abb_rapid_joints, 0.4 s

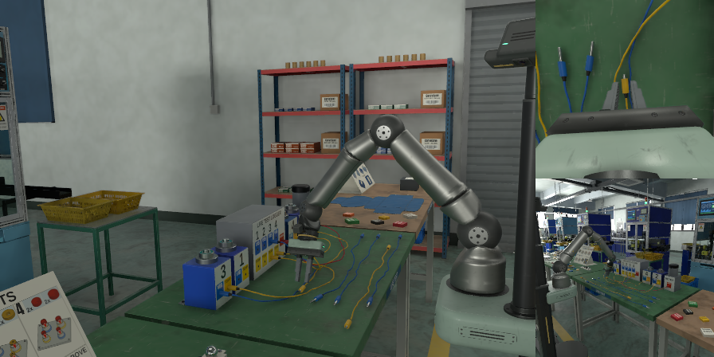R joints 2 37 -3 105 38 47 -123, 548 58 40, 0 42 -91, 100 1 0, 20. Torso joints 520. Base. Camera 52 1442 587, 40 -91 -15, -92 -40 -3
MoveAbsJ [2.0,36.9,-2.7,104.9,37.7,47.1,-123.0], vmax, fine, tool0;
g_MoveTo 20.1;
Set_torso [520.0];
Set_base [0.0,0.0,0.0];

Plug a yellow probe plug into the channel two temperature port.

MoveAbsJ [2.5,39.0,-1.8,105.1,38.6,44.9,-124.3], vmax, fine, tool0;
Set_base [0.0,-0.1,0.0];
